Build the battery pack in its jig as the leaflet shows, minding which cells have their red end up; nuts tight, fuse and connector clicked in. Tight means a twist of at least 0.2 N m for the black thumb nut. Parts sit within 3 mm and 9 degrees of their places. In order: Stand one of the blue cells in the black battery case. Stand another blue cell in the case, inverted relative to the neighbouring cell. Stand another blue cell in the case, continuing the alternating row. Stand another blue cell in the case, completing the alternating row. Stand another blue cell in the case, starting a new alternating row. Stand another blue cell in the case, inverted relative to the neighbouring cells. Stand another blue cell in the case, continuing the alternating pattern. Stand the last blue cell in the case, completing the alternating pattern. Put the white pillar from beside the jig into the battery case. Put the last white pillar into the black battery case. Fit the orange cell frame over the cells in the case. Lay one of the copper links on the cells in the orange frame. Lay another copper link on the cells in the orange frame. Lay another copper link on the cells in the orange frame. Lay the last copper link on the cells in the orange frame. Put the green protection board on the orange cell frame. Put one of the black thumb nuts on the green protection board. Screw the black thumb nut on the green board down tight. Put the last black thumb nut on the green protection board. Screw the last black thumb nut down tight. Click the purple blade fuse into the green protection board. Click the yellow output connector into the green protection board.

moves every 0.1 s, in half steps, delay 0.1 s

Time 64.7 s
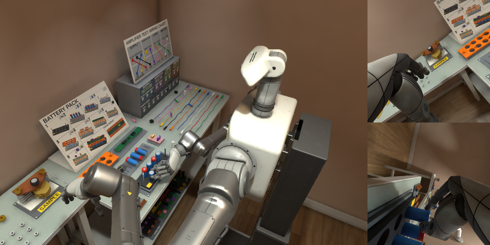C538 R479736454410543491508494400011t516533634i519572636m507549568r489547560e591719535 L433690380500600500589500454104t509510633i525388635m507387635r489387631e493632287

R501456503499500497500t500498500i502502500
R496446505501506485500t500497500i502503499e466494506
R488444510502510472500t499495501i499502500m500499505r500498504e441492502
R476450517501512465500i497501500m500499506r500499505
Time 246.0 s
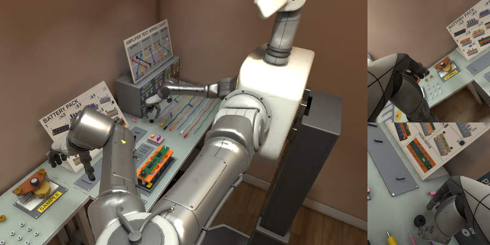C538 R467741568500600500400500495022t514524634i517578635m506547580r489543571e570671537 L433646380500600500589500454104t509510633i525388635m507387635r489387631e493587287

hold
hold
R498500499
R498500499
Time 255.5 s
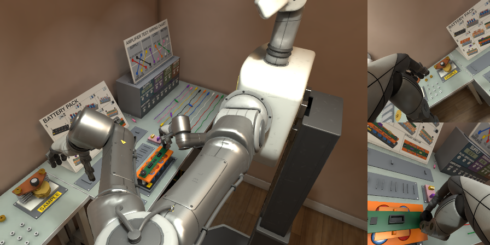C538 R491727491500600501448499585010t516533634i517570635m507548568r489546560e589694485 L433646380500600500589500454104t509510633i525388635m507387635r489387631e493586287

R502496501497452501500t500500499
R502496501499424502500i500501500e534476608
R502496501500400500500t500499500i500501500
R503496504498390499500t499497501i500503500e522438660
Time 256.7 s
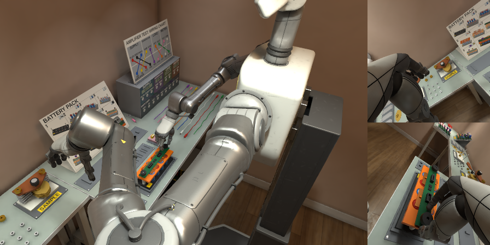C538 R491727491500600502448501415022t514524634i517577635m507547578r489544571e574648557 L433646380500600500589500454104t509510633i525388635m507387635r489387631e493586287

R501494503499396497500m500500502
R502494496497392496500
R502494496497388496500
R502496496499388497500
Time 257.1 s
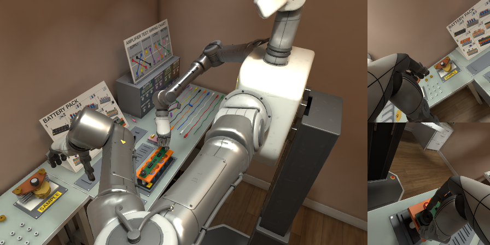C538 R492727492499600501512501401022t514524634i517577635m507546580r489544571e549632557 L433647380500600500589500454104t509510633i525388635m507387635r489387631e493587287

R501498498501388498500e405500434
R500498500501388498500
R500498500501388498500e418492431
R501498498501388498500
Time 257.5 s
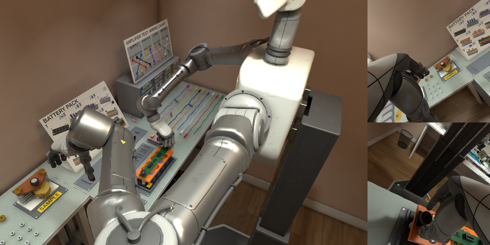C538 R491726492499600499586501449022t514524634i517577635m507546580r489544571e531632545 L432647380500600500589500454104t509510633i525388635m507387635r489387631e493587287

R501498498503390499500
R503500499503410499500e454488453
R502500501503436499500
R502498501502464501500
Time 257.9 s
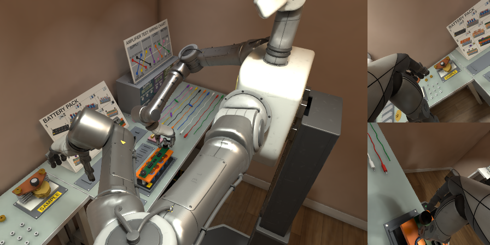C538 R491727492500600500599500516022t514524634i517577635m507546580r489544571e520630535 L433647380500600500589500454104t509510633i525388635m507387635r489387631e493587287

hold
hold
hold
Rt500502500i499499500
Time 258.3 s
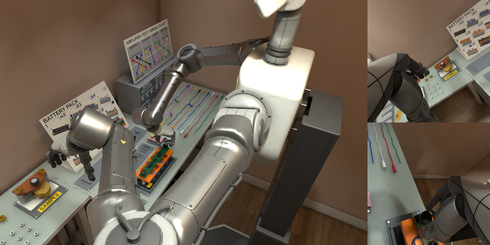C538 R491727492500600500596500527022t514524634i517577635m507546580r489544571e518629533 L433646380500600500589500454104t509510633i525388635m507387635r489387631e493586287

Rt501505500i500496500
Rt501506500i500495500
Rt501505500i500495500
Rt501505500i500495500
Rt500501500i500495500
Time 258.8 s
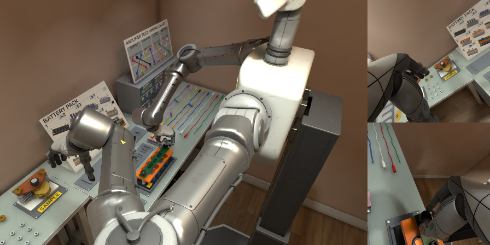C538 R491727492500600500596500526014t515530634i517573636m507546580r489544571e518629533 L433647380500600500589500454104t509510633i525388635m507387635r489387631e493587287

Rt500499500i500494500
Rt501506498i501494498m500501499
Rt501514496i501489496m500500497r500500497
Rt502520494i503484494m500500496
R502498501500502500500t502518495r500500497
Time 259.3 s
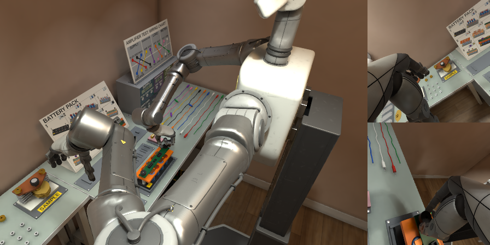C538 R491727492500600500596500526011t515531634i517569635m507547579r489544570e518629533 L433646380500600500589500454104t509510633i525388635m507387635r489387631e493587287

R502498501500522500500t501517495m500500497r500500497
R502498501500548500500t501517495m500500497r500500497
R502498501500578500500t501517495m500500497r500500497
R503498504499598502500t501517495m500500497r500501497e543512543
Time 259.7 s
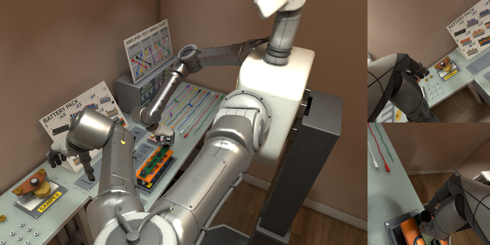C538 R491727491500600501599500510010t516532634i518569635m507547575r489544566e519630534 L433647380500600500589500454104t509510633i525388635m507387635r489387631e493586287

R503498504499608502500t501517495m500500497r500501497
R504498502497610501500t501517495m500500497r500501497e565510558
R504498502497612501500t501517495m500500497r500501498
R504498502499612502500t502517495m500501498r500501499
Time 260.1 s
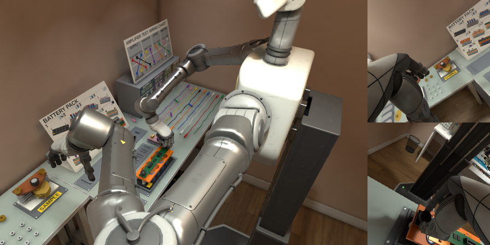C538 R491727491500600501585501448010t515532634i518569635m507547571r489545562e531632545 L433647380500600500589500454104t509510633i525388635m507387635r489387631e493587287

R505498503499612502500t502517495m500501498r500501499e587500558
R505498503497612501500t502517495m500501499
R505500503499612502500t502517495
R505500498499610502500t502517495e621554525
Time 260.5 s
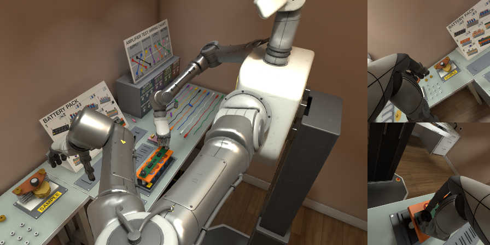C538 R491727492500600501511501401010t516532634i517569635m507548568r489546560e548633557 L433646380500600500589500454104t509510633i525388635m507387635r489387631e493587287

R506498496496610503500t502516496e648604497
R506498496498610504500t502517495 Le496496503
R506500496500612504500
R504498495500612504500
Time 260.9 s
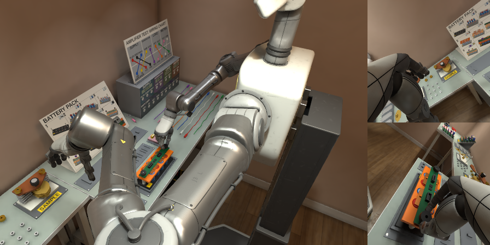C538 R491727492502600501436502423011t515532634i517569635m507548568r489546560e575650557 L433646380500600500589500454104t509510633i525388635m507387635r489387631e493587287

R504498497500612504500
R504498497503614504500
R504498497503614504500
R502498496504612502500
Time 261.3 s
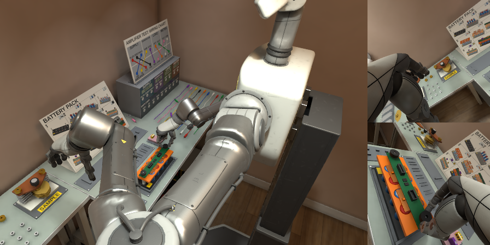C538 R491727492501600499400501493010t516532634i517569635m507548568r489546560e595677532 L433646380500600500589500454104t509510633i525388635m507387635r489387631e493587287

R501498498504612502500
R501498498502610501500e459546351
R501498498502590501500e449522408
R501498498503564499500
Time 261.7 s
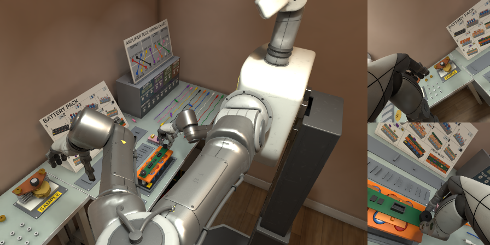C538 R491727492500600499426501567010t516532634i518569635m507548568r489546560e594692498 L433646380500600500589500454104t509510633i525388635m507387635r489387631e493587287

R502498501503534499500e471504468
R503498499503514499500
hold
Rt502515496i501486496
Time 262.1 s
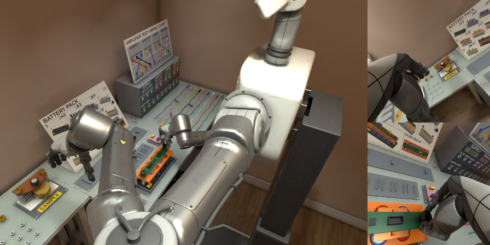C538 R491727492500600500450500586010t516532634i518569635m507548568r489546560e588694491 L433646380500600500589500454104t509510633i525388635m507387635r489387631e493586287

Rt502510498i500491498
R502498501500496500500t501504499i501496499
R502498501500492500500t500499500i501500500
R502498501499478502500
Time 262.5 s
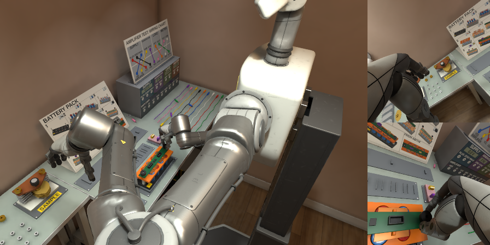C538 R491727491500600500449500586011t515532634i517570635m507548568r489546560e588694491 L433646380500600500589500454104t509510633i525388635m507387635r489387631e493586287

R502498501499456502500i500500499
R504498502500428500500t500499500i500501500e532478598
R504496502500404500500t499498500i500502500
R504496502498392499500t499494499i500506500m500499502r500499502e523438654
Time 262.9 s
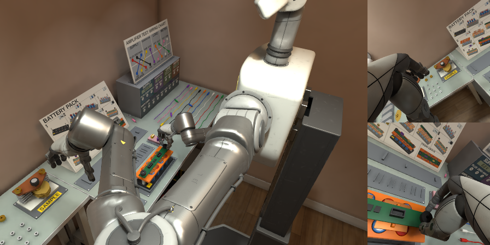C538 R491727491500600501425500566013t515530634i517571635m507548568r489546560e593691502 L433646379500600500589500454104t509510633i525388635m507387635r489387631e493587287

R504496500497390501500t499494500m500499506r500499506
R504496500497388501500i499504500m500498508r500497507
R503496499496388500500m500499507r500498507
R502496501496388498500m500500506r500499505e419362643
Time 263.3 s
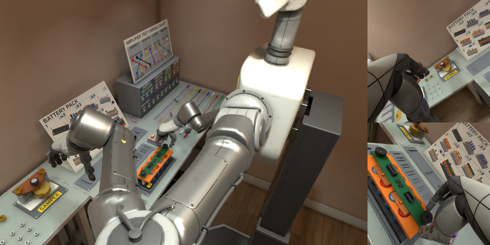C538 R491727491500600502400500492021t514524634i517577635m507547574r489544566e594676533 L433646380500600500589500454104t509510633i525388635m507387635r489387631e493586287

R503496504496390498500
R502496505496394498500r500500502
R502496505496400498500
R501496507498404499500e356372521
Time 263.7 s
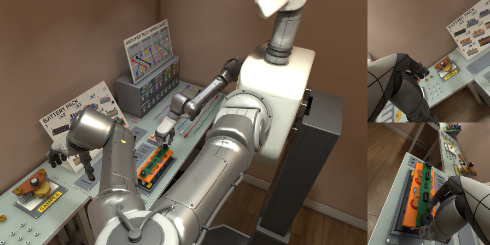C538 R491727491500600502436501423022t514524634i516577635m507547580r489543571e574647558 L433646380500600500589500454104t509510633i525388635m507387635r489387631e493587287

R499494506499406497500
R500492500499402497500
R504492497497396496500
R504496497497390496500
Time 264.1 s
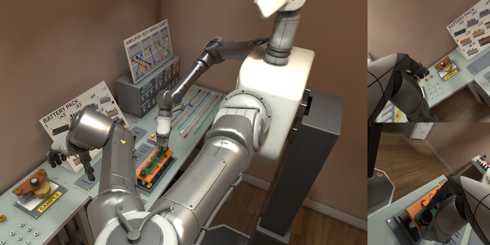C538 R491727492499600502492502400022t514524634i516577635m507547580r489543571e549629559 L433647380500600500589500454104t509510633i525388635m507387635r489387631e493587287

R501498498499388497500
R501498498501388498500e409502431
R501498498504388497500
R501498498504388497500
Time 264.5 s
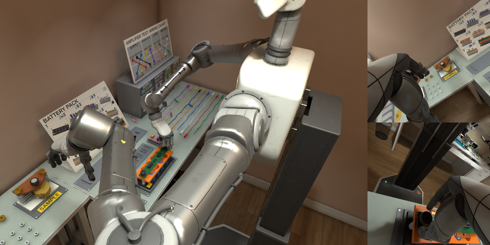C538 R491727492499600499572500431022t514524634i516577635m507547580r489543571e532630547 L433646380500600500589500454104t509510633i525388635m507387635r489387631e493587287

R503498499503388499500e432490434
R504500502503396499500
R502498501503420499500
R502498501503448499500
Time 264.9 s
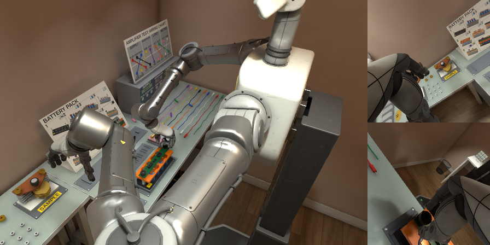C538 R491727491500600499600500503022t514524634i516577635m507547580r489543571e519628535 L433647380500600500589500454104t509510633i525388635m507387635r489387631e493587287

R504498502500474500500
R502498501500492500500
hold
hold
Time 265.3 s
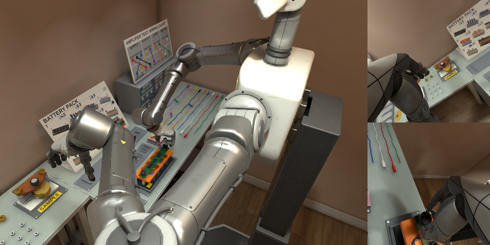C538 R491727492500600500596500527022t514524634i516577635m507547580r489543571e517628532 L433646380500600500589500454104t509510633i525388635m507387635r489387631e493587287

Rt501503500i500499500
Rt501505500i500496500
Rt501505500
Rt501504500i500496500
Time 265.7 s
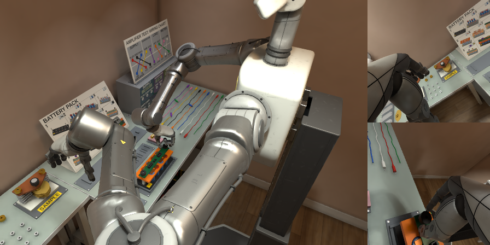C538 R491727491500600500596500527019t515526634i516576635m507547580r489543571e516628532 L433646380500600500589500454104t509510633i525388635m507387635r489387631e493587287

Rt501504500i500496500
Rt500499500i500496500
Ri500496500
Ri500496500
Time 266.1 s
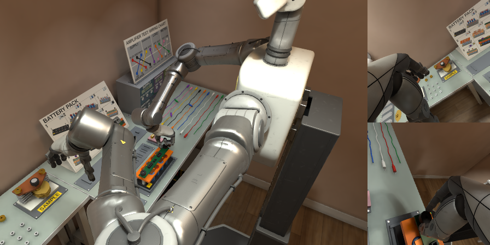C538 R491727491500600500596500526014t515528634i517570635m507547580r489543571e516628532 L433646380500600500589500454104t509510633i525388635m507387635r489387631e493587287

Ri500496500
Rt500504499i500497499
Rt501509498i501493498m500500498r500501497
Rt501508498m500500496r500500497
R502500501500508500500t500508499i501493498r500500497
R502500501500532500500t500507499m500500497r500500497
R502498501500560500500t500507499i501492498m500500497r500500497e521504521
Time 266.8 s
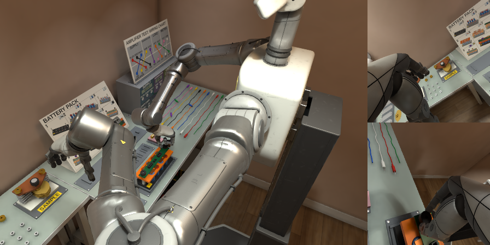C538 R491727491500600500597500525011t515530634i517568635m507547576r489543568e517628532 L433647380500600500589500454104t509510633i525388635m507387635r489387631e493587287

R504500502499586502500t500508498i501491497m500500497r500500497
R504500502499604502500t500510498i501489497m500500497r500501497
R504498502500610500500t501512497i502488496m500500497r500501497e558510555
R504498502500610500500t501514496i502486496m500500497r500501497
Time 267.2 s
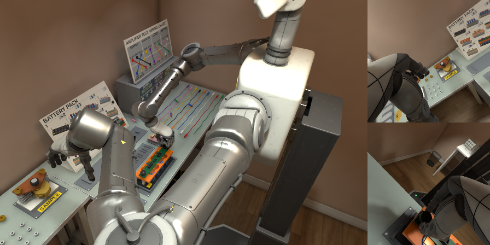C538 R491727491500600500595500468011t515530634i517568635m507547573r489544564e524630540 L433647380500600500589500454104t509510633i525388635m507387635r489387631e493587287

R504500502499610502500t501515496i503485495m500500497e575504561
R504500502497612501500t501515496i503484495m500501498r500501498
R503498504497612501500t501515496e586500557
R505500504499610502500t501515496m499501499r500502499
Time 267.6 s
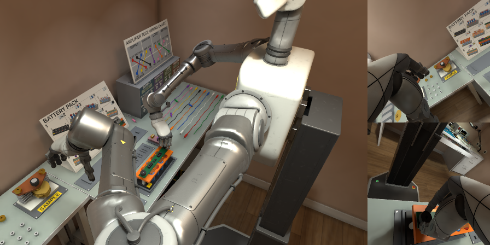C538 R491727491500600501542501409010t515531634i517567635m508547569r489545561e539630552 L433646380500600500589500454104t509510633i525388635m507387635r489387631e493587287

R505500503501602503500t501515496
R506500501498596504500t501515496m500501499e595534528
R507500499496594503500t501515496
R508498497498594504500t501515496
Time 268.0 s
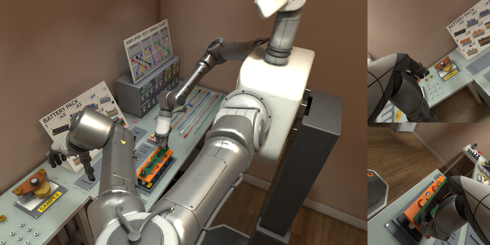C538 R491727492501600502477502403010t515531634i518568635m507548568r489547560e556632561 L433646380500600500589500454104t509510633i525388635m507387635r489387631e493587287

R506500496500598504500t501515496e641642448
R505500498500606504500t501515496
R505500498501612503500t501516495i501485495
R505500498501612503500t501516495
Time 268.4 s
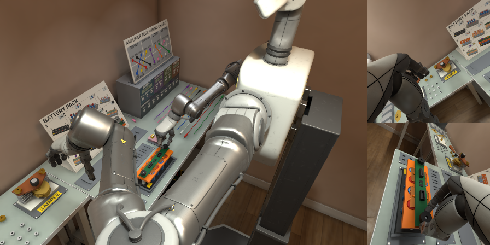C538 R491727492501600500414501449011t515531634i518567635m507549567r489547560e583658552 L433646380500600500589500454104t509510633i525388635m507387635r489387631e493587287

R504500497503612504500t501515496
R503500499504614502500t501515496
R503498499504612502500t501515496e492582338
R503498499502612501500t501515496
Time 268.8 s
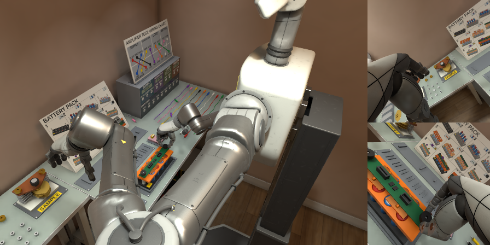C538 R491727492500600499404501527011t515531634i517567635m507549567r489547560e596684522 L433646380500600500589500454104t509510633i525388635m507387635r489387631e493587287

R504498497503598499500t501515496e457542368
R504498497503572499500t501516495
R503498499503542499500t501515496
R503498499503518499500t501515496
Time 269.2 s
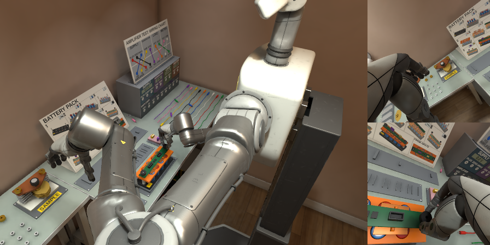C538 R491727492500600499443501582011t515531634i516567635m507549567r489547560e590693496 L432647380500600500589500454104t509510633i525388635m507387635r489387631e493586287

Rt501515496
Rt500512497i502487496
Rt500507498i502492498
Rt500504499i501496499
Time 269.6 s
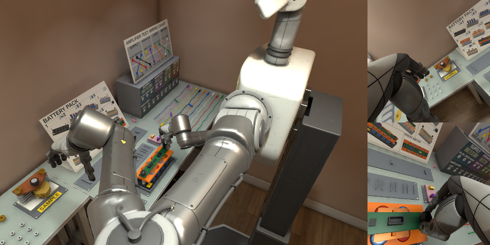C538 R491727492500600500449500586011t515531634i516568635m507549567r489547560e588694492 L433646380500600500589500454104t509510633i525388635m507387635r489387631e493586287

R503498499500496500500t500501500i500499500
R503498499500482500500t500500499i499500500
R503498499499462502500t500499500
R503498499499438502500i500500499e530480584
R503498499500412500500t500499500
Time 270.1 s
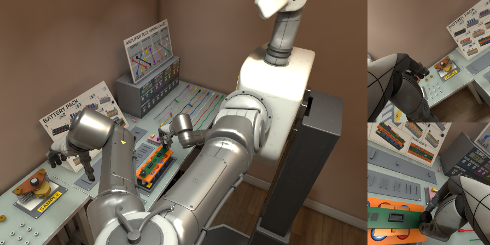C538 R491727492501600501442500581013t515530634i516570636m507549567r489547560e590693497 L433647380500600500589500454104t509510633i525388635m507387635r489387631e493586287

R504498502500394500500t499496500i500503499m500500501
R504496502497390501500t499494500i500508500m500500502r500498505e512424659
R504496502496390500500t499496500i500507500m500498508
R504496502496388498500i500503500m500498508r500499506
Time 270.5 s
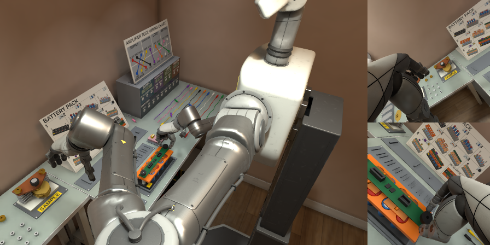C538 R491727491500600502404500528017t515527634i516572635m507549568r489547560e595682525 L433646380500600500589500454104t509510633i525388635m507387635r489387631e493586287

R502496501498388499500m499499508r500499506
R502496501496388500500m499500505r500499505
R503496504496394498500r500499503
R502494505496402498500r500499502
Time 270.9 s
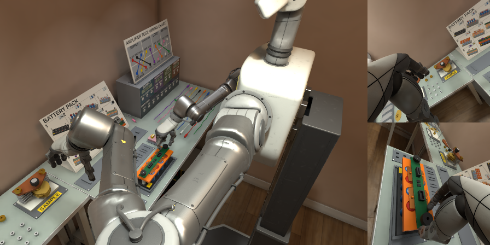C538 R491727490500600502419501441022t514524634i516578635m507547578r489544570e582657553 L433646380500600500589500454104t509510633i525388635m507387635r489387631e493587287

R501496507496408498500
R500496509499410497500m500500501e365392499
R500494504501408498500
R504494497499400497500
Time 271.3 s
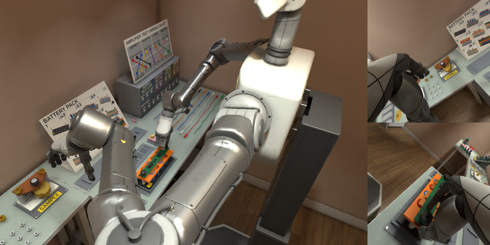C538 R491727492499600501475501403022t514524634i516578635m506547579r489543571e554630561 L432646380500600500589500454104t509510633i525388635m507387635r489387631e493587287

R502494496497394496500
R502496496500390496500
R501498498502388496500e409504431
R501500498501388498500
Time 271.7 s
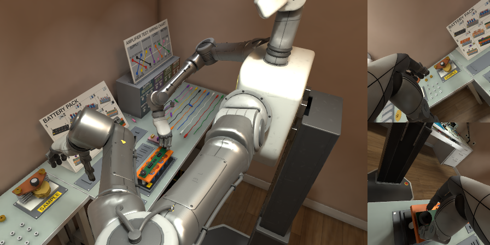C538 R491727492499600500548500412022t514524634i516578635m506546580r489543571e538629552 L433646380500600500589500454104t509510633i525388635m507387635r489387631e493587287

R501498498501388498500e418496427
R503498499503388499500
R504498502503388499500
R504500502503408499500e450490447
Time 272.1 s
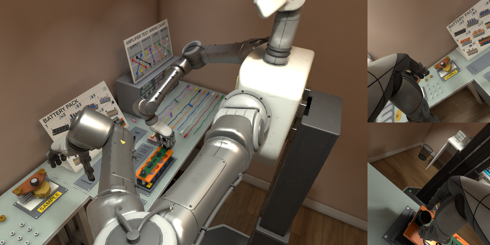C538 R491727491499600499597501475022t514524634i516578635m506546580r489543571e522628539 L432647380500600500589500454104t509510633i525388635m507387635r489387631e493587287

R502500501504434500500
R502498501503462499500
hold
hold
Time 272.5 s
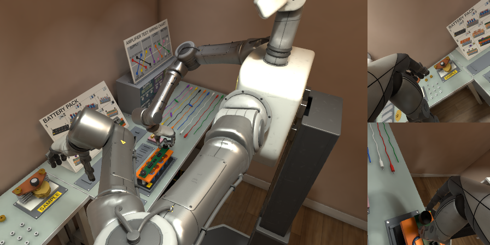C538 R491727491500600500597500525022t514524634i516578635m506546580r489543571e516626532 L433646380500600500589500454104t509510633i525388635m507387635r489387631e493587287

hold
hold
Rt500502500
Rt501504500i500497500
Rt501504500
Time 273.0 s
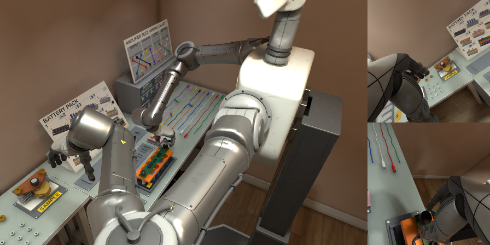C538 R491727492501600500596499526021t514525634i516578635m506546580r489543571e515626531 L433646380500600500589500454104t509510633i525388635m507387635r489387631e493587287

Rt501504500i500497500
Ri500497500
Rt501503500i500497500
Rt501503500i500497500
Ri500496500
Rt500498500
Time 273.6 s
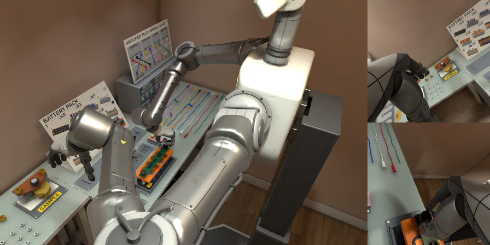C538 R491727492501600500596499526014t515530634i517574635m506546580r489543571e515626531 L433646380500600500589500454104t509510633i525388635m507387635r489387631e493587287

Ri500496500
Ri500496500
Ri500496500
Rt500505499i500497499r500500499
Rt501511498i501491497m500500497r500500497
Rt501515497i502487496
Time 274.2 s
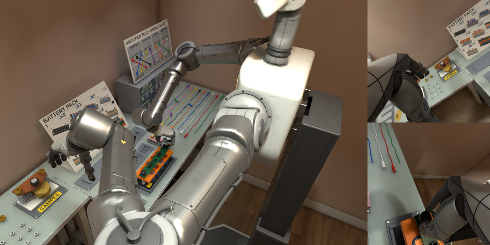C538 R491727492501600500596499526012t515529634i517569636m506546580r489543571e515626531 L433646380500600500589500454104t509510633i525388635m507387635r489387631e493587287

Rt501513497m500500496r500500497
R502500501500508500500t501513497i502486496m500500497r500500497
R502500501500532500500t501513497m500500497r500500497
R502498501499560502500t501514496m500500497r500500497
